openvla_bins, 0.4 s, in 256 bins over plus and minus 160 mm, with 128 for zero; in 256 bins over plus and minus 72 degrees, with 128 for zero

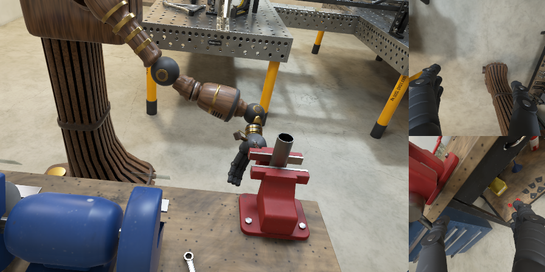R 156 133 956, -9 90 -42, -75 22 63, 120, tips 0 -63 149, 23 74 146, 0 74 146, -23 74 146. L 27 -685 1483, -9 81 58, -4 58 -82, 126, tips 0 76 145, 23 -74 147, 0 -74 147, -23 -74 147. Camera 1502, 9 -81 -58

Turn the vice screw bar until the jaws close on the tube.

138 82 93 128 128 128 254 128 121 125 128 128 128 128 128 128 128 128 128 128 128 128 128 128 128 255 128 128 128 128 128 128 128 128 128 128 128 128
